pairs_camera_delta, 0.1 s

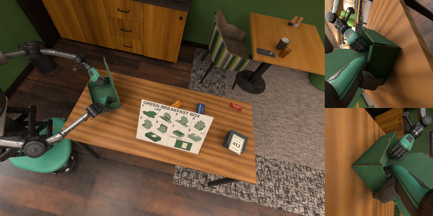R -365 -12 1155, 46 23 86, -43 -79 44, 42, tips 15 23 124, 21 83 126, 4 76 126, -12 67 122, -28 67 109. L -450 -199 1249, 49 24 84, -28 -87 41, 3, tips 15 -39 124, 20 -58 124, 3 -56 124, -13 -56 119, -28 -58 108. Base. Camera 1065, 9 -48 -87

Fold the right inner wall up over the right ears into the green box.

R: position x=+2 y=+3 z=+2 rotation rx=+0.0 ry=+0.0 rz=-0.8 grip=-4 thumb thumb_x=+0 thumb_y=+4 thumb_z=+0 index index_x=-1 index_y=-1 index_z=+0 middle middle_x=+0 middle_y=-1 middle_z=+0 ring ring_x=+0 ring_y=-3 ring_z=+0 little little_x=+0 little_y=-5 little_z=+0 | L: position x=-2 y=+5 z=+10 rotation rx=+0.0 ry=-0.9 rz=+0.4 grip=-3 thumb thumb_x=+8 thumb_y=-25 thumb_z=-11 index index_x=+0 index_y=+10 index_z=-4 middle middle_x=+1 middle_y=+12 middle_z=-6 ring ring_x=+1 ring_y=+1 ring_z=+0 little little_x=+0 little_y=+0 little_z=+0 | base forward=+0 left=+0 turn_left=+0.0
